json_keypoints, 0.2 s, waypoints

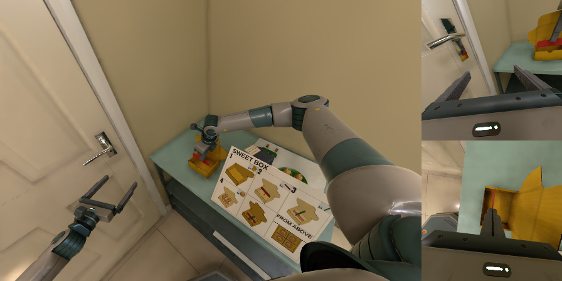R 660 -158 107, 20 13 -97, 56 -83 0, 2. L 625 240 131, 87 -46 -18, -48 -87 -11, 128. Base. Camera 133 -26 754, 69 -23 -69, -32 -95 0
{"right": {"points": [635.5, -174.3, 223.5, 653.5, -149.3, 107.0, 665.8, -167.4, 107.1]}, "left": {"points": [520.8, 294.8, 152.3, 589.6, 175.4, 122.3, 660.9, 304.1, 138.8]}, "base": [0.0, 0.0, 0.000]}

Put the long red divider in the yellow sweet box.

{"right": {"points": [636.2, -177.9, 208.6, 654.7, -153.6, 92.1, 665.9, -170.2, 92.1]}, "left": {"points": [520.8, 294.5, 152.2, 589.6, 175.2, 122.3, 660.8, 303.8, 138.9]}, "base": [-0.1, -0.5, 0.000]}
